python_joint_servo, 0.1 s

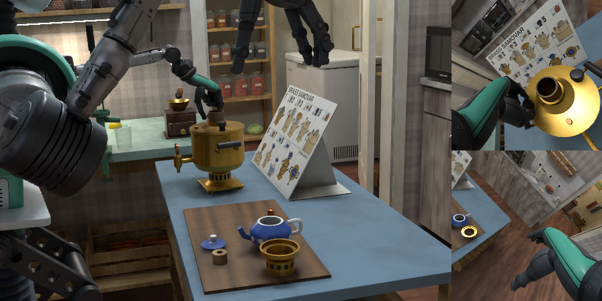R joints 0 82 57 106 89 -104 10, 366 -470 468, 1 0 -100, 100 1 1, 96, tips 15 -12 123, 21 106 124, 4 106 125, -13 107 122, -28 104 102. L joints 77 63 -64 76 76 -60 5, 620 408 218, 0 0 -100, -99 12 0, 14, tips 16 -29 124, 15 -70 126, 7 -44 70, -10 -42 62, -21 -41 56. Torso joints 264. Base. Camera -4 -1128 546, 39 88 -26, 91 -41 -5
right.servo_j([-0.005, 1.435, 0.991, 1.858, 1.546, -1.813, 0.174])
right.gripper.move(0.096)
right.move_thumb(0.015, -0.012, 0.123)
right.move_index(0.021, 0.106, 0.124)
right.move_middle(0.004, 0.106, 0.125)
right.move_ring(-0.013, 0.107, 0.122)
right.move_little(-0.028, 0.104, 0.102)
left.servo_j([1.336, 1.094, -1.115, 1.332, 1.329, -1.042, 0.087])
left.gripper.move(0.014)
left.move_thumb(0.016, -0.029, 0.124)
left.move_index(0.015, -0.070, 0.126)
left.move_middle(0.007, -0.044, 0.070)
left.move_ring(-0.010, -0.042, 0.062)
left.move_little(-0.021, -0.041, 0.056)
torso.move(0.264)
base.move(0.000, 0.000, 0.000)

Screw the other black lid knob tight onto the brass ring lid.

left.servo_j([1.336, 1.095, -1.115, 1.333, 1.329, -1.042, 0.087])
left.gripper.move(0.000)
left.move_thumb(0.017, -0.040, 0.122)
left.move_index(0.016, -0.057, 0.123)
left.move_ring(-0.010, -0.042, 0.061)
left.move_little(-0.022, -0.041, 0.056)
